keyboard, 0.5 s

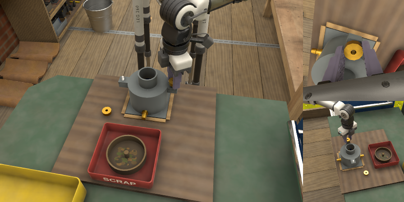R 50 538 526, 0 100 0, 34 0 -94, 29. Camera 665, -2 77 64, 100 3 0

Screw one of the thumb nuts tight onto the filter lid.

> e22 x10
